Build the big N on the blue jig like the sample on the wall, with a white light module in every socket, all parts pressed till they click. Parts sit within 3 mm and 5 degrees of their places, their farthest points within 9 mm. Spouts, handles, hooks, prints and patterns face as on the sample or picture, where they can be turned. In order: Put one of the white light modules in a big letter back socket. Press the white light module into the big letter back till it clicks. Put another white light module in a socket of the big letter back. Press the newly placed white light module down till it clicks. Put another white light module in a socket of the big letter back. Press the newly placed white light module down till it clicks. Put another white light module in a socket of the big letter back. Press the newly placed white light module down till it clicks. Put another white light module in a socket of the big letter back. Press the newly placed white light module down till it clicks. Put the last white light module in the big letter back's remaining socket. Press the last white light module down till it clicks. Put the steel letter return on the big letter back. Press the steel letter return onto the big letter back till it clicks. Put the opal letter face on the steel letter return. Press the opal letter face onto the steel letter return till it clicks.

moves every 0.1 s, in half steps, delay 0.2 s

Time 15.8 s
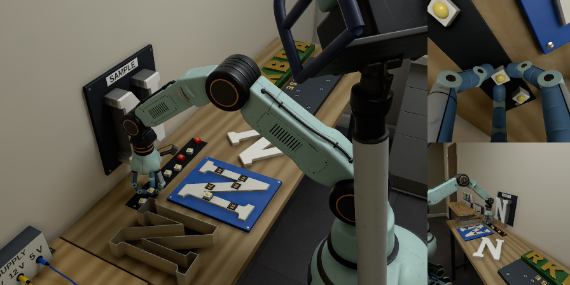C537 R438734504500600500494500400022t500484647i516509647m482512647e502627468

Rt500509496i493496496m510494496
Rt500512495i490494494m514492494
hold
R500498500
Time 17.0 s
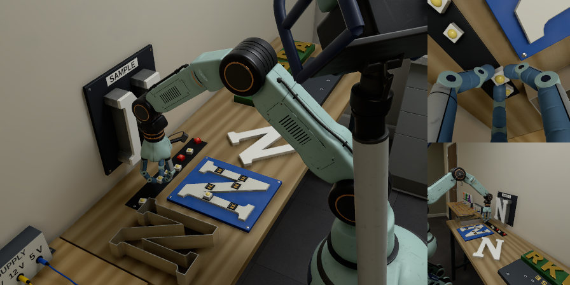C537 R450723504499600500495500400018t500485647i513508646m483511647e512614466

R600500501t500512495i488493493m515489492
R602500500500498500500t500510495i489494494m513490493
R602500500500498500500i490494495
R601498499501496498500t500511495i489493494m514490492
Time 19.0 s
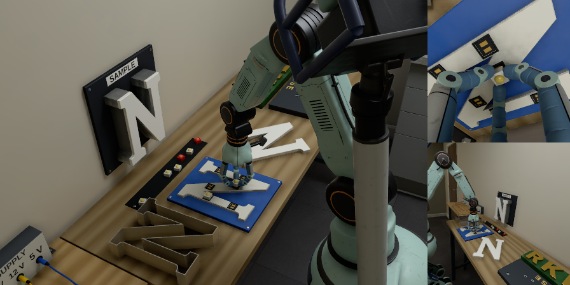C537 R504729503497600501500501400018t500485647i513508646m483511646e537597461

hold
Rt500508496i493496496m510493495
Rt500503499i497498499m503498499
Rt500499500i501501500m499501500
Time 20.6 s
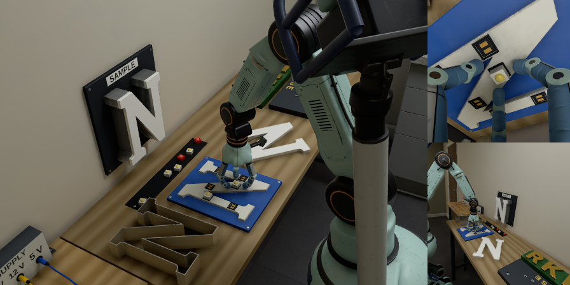C537 R504729503497600501500501400043t500470647i525514647m475515646e537597461

R496490463
R498500472
R500512487
R501522498
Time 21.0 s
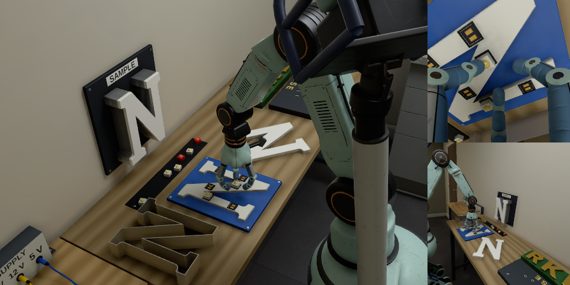C537 R504726496500600501500501400042t500471647i525514647m475515646e539595457

R501528502
R502538501
R501538496t500497503
R500532494t500494505
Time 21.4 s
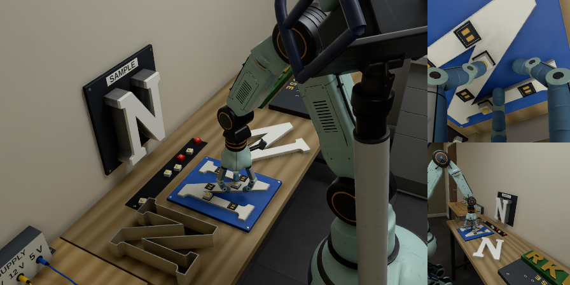C537 R504728496499600503499503400040t500475644i525514647m475515646e538595457

R501508490t500493506
R499486489t500492506
R500484494t500493505
Rt500498501
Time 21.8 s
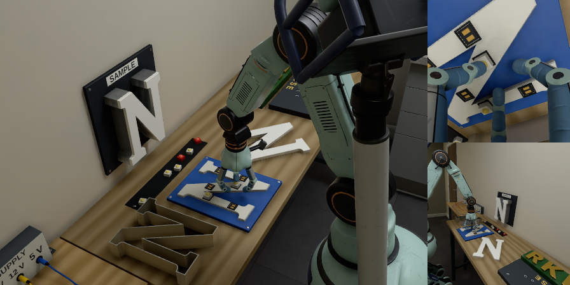C537 R504727496500600503500503400041t500472646i525514647m475515646e538595457

Rt500502499
Rt500503498
R498498501
R488490507t500501499
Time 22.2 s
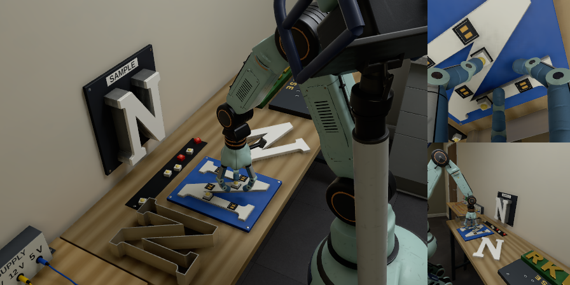C537 R504726495500600501500501400043t500469648i525514647m475515646e539595456

R473482515500502500500
R446484528500504500500
R423492540498504499500
R411498546498504499500
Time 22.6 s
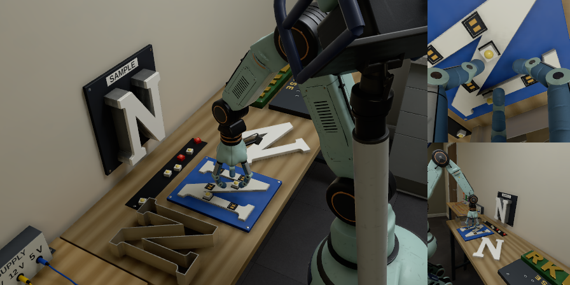C537 R501724497500600500499500400042t500471647i525514647m475515646e539595456

R408500548500504500500
R408500548501506502500
R410502548499506502500
R408502548499504502500
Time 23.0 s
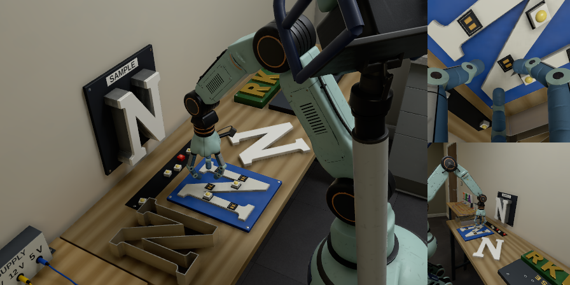C537 R481722508501600500495500400042t500471647i525514647m475515646e529601463

R408506548499504502500
R413516545502504501500
R421526541502504501500
R441528530
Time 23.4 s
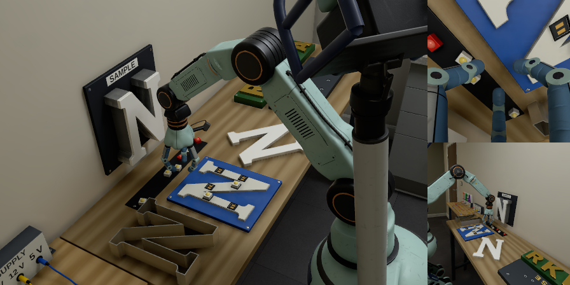C537 R461723518501600499492499400042t500471647i525514647m475515646e518612471

R463526520499502502500
R484516510
hold
R501500498
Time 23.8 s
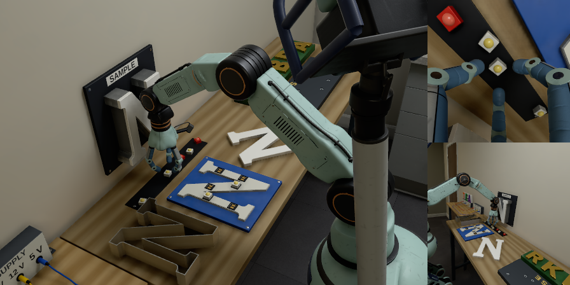C537 R450729524501600499490499401042t500471647i525514647m475515646e509625477

hold
R500500500
hold
R500508500t500505500i495498500m504498500
R500520500502498501500
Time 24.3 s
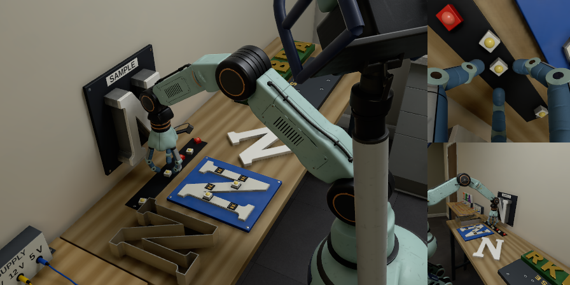C537 R449729524500600499490499401042t500471647i525514647m475515646e509625477

R500526500t500505500i495497500m504498500
R500522500t500505500i495497500m504498500
R500516500t500505500i495497500m504498500
Rt500505500i495497500m504497500
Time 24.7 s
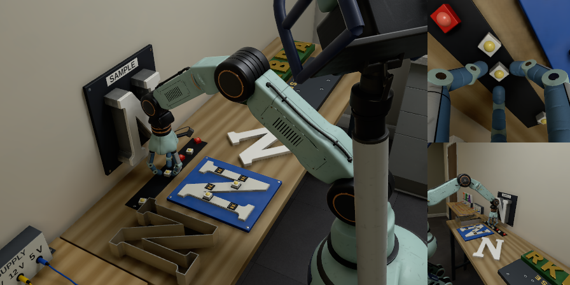C537 R449733524500600500491500400033t500476647i521512647m478513646e508626477

Rt500505500i495497500m504497500
Rt500505500i495497500m504497500
Rt500505500i499499500m501500500
Rt500505497i493496496m506497497
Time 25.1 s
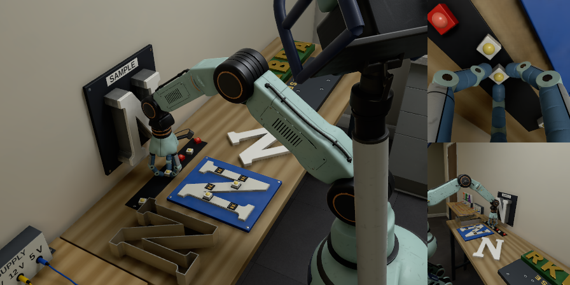C537 R449734524500600500491500400022t500482647i516509647m482510647e507627478

Rt500509495i487493492m513493493
Rt500512493i482490489m518489490
Rm517490491
Ri484491491
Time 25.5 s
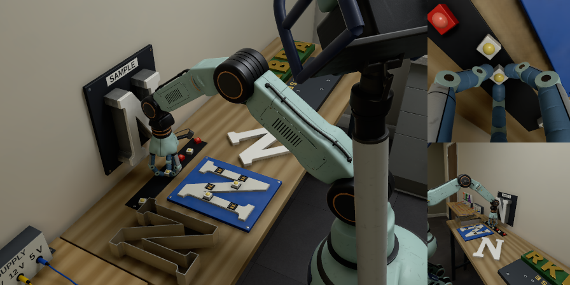C537 R449734524500600500491500400019t500484646i514508646m483510646e507627478

hold
R500490500i484492491
R500474500
R510456495502502501500
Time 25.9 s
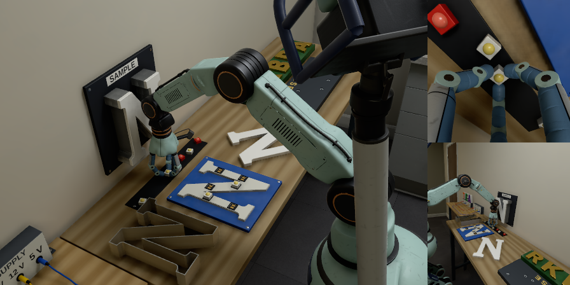C537 R449734524500600500491500400018t500484646i514508646m483509646e507627478

R526442483500506500500
R549448469500508500500
R570472456500508500500
R580490449499510502500
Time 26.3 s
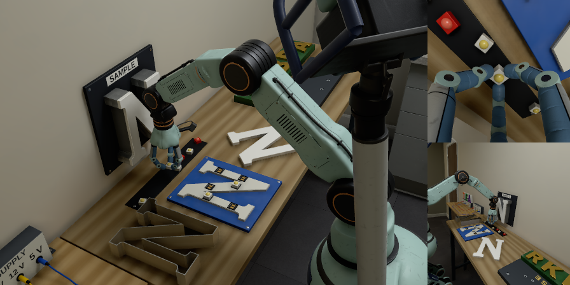C537 R453724522499600501488500401018t500484646i514508646m483509646e511621475

R585498446498512501500
R585502448498510499500
R582504450498510499500
R567510458498508499500
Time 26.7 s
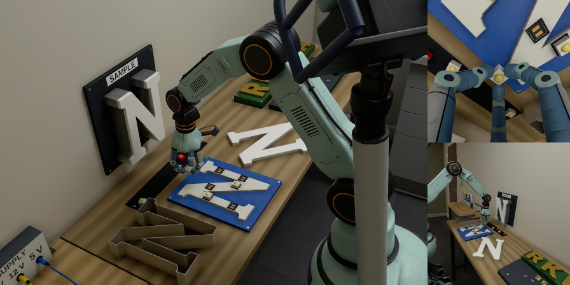C537 R471722511498600500480500402018t500484646i514508646m483509646e522607467

R544518472499506498500
R523518486
R507508496
R502502499500500500500
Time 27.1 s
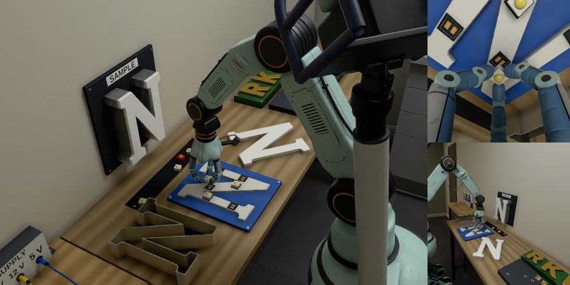C537 R483725502498600500475499403018t500484646i514508646m483509646e529601462

Ri483493491
hold
R498504501
R499514504500502500500
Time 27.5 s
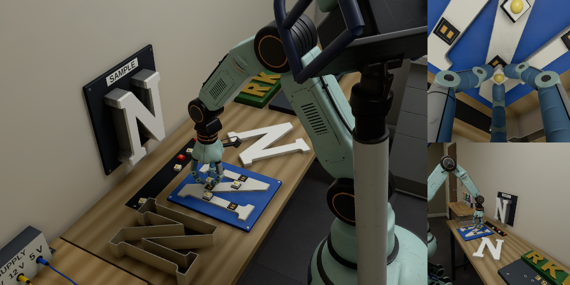C537 R484726502498600500475500403018t500484646i514508646m483509646e529601462

R499520504
R499520502499502502500
R500516500
R502512501500500500500
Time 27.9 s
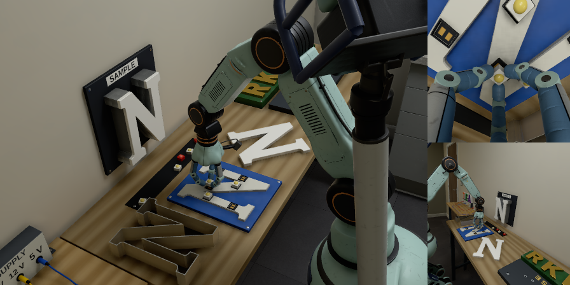C537 R483729503498600500474499403018t500484646i514508646m483509646e528602463

hold
R500502500
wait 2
Rt500505498i491496496m509495496
Rt500501500i499500500m501500500
Rt500498500i502501500m498501500
Rt500496500i504502500m497502500
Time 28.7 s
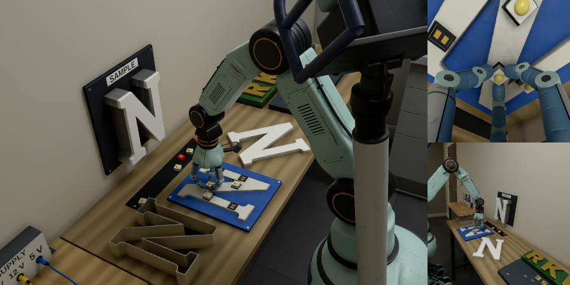C537 R484731503498600500474499404019t500484646i514508646m483510646e527603464

Rt500489500i510506500m491505500
Rt500488500i511506500m491505500
Rt500492500i507504500m495503500
hold
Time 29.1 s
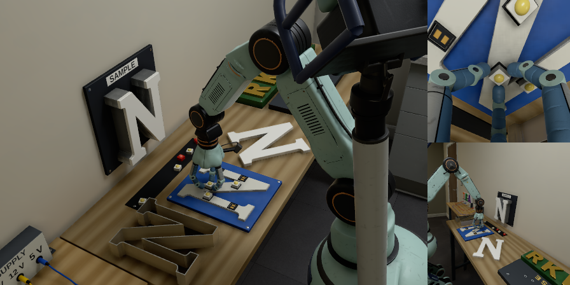C537 R484731503498600500474499404032t500476646i520512647m478513647e527603464

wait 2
R500494500
R500484500
R497478491
R491478474501500496500
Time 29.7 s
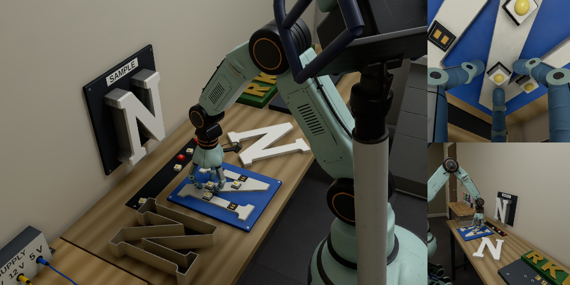C537 R484730503498600500474499404042t500471646i525514647m474515647e527603464

R490484466
R492494470
R495506482
R498518493
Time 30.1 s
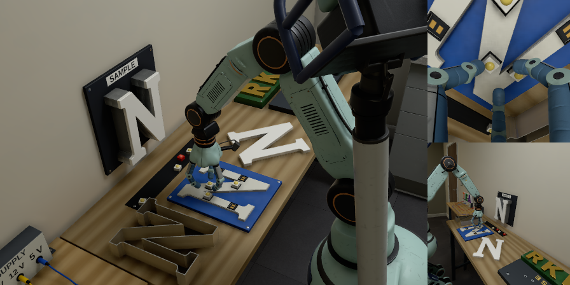C537 R482726498500600500474500404042t500471646i525514647m474515647e529601460

R500526500
R502536501
R502540499t500498502
R501538496494500498500t500496504
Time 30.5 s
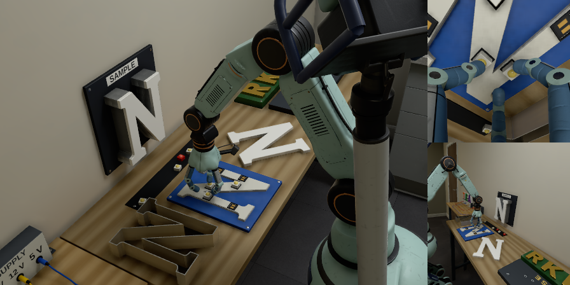C537 R482727496499600501473501404041t500473645i525514647m474515647e528601460

R500522494t500494506
R498496491t500493507
R498486491t500492506
R499490496
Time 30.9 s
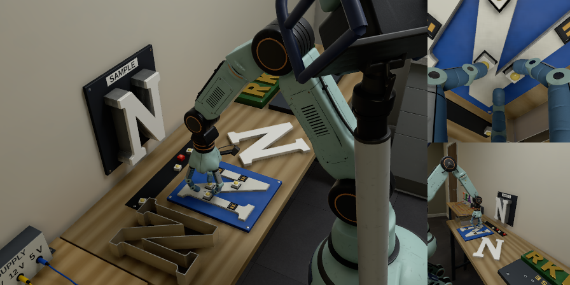C537 R482728497500600503473503404040t500475643i525514647m474515647e528601460

Rt500501499
Rt500503498
Rt500503498
R496492507
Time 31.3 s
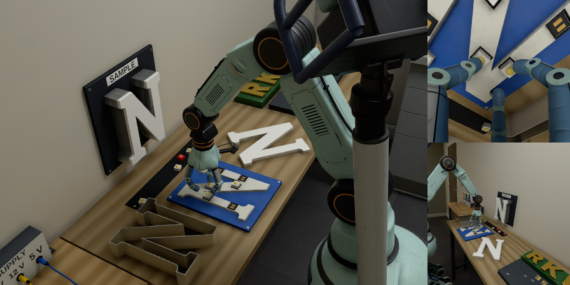C537 R482726496500600500473500404045t500468649i525514647m474515647e529600459

R485482521500498500500
R471480541500492500500
R453488565500488500500
R439496584500484500500
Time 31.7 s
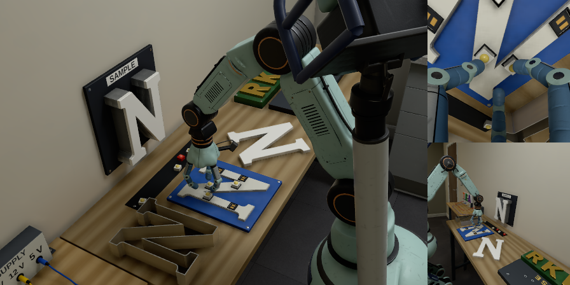C537 R481725497500600500474500404043t500471647i525514647m474515647e529601460

R436500589500482500500
R438508588500484500500
R439520584501484502500
R450528570501488502500
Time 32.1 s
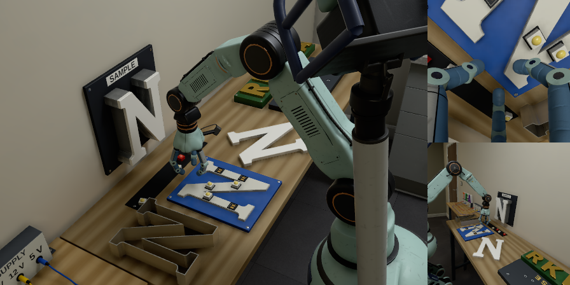C537 R469722514501600499485499401043t500471647i525514647m474515647e521609469

R467532548502492501500
R481524528
R493512510
hold
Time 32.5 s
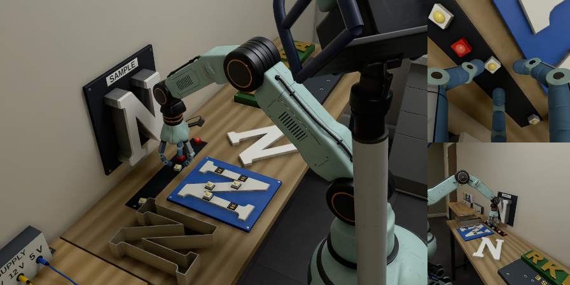C537 R458727529501600499494499400043t500471647i525514647m474515647e513622479

hold
hold
R499514498499498502500t500506500i496498500m505497500
R499526498
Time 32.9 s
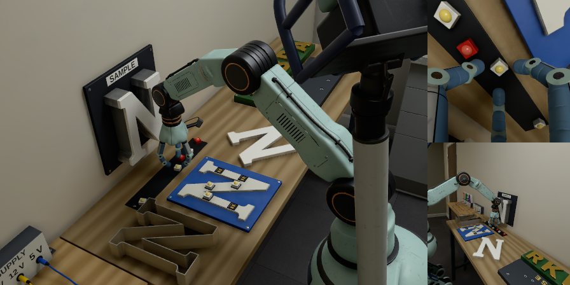C537 R457729531500600500494500400043t500471647i525514647m474515647e512624480

R501526498t500506500i496498500
R501520498t500506500i496497500m505497500
Rt500506500i496497500m505497500
R500504500t500506500i496497500
